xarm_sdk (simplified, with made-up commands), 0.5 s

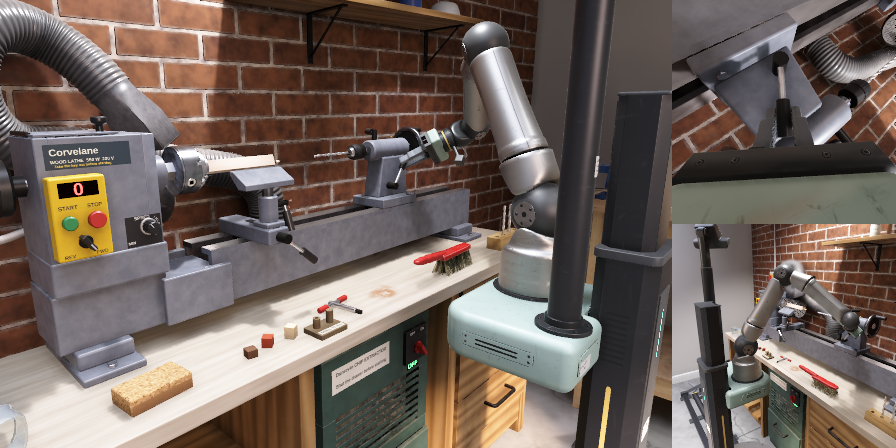R 541 -232 297, 74 49 -46, -19 81 55, 19. Base. Camera -320 955 451, 68 -70 -23, -72 -69 -1
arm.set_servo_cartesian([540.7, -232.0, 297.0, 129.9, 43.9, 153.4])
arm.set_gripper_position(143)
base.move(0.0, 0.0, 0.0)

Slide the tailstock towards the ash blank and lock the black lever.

arm.set_servo_cartesian([542.4, -137.8, 295.9, 128.8, 43.2, 154.7])
arm.set_gripper_position(0)
base.move(0.0, -0.1, 0.0)
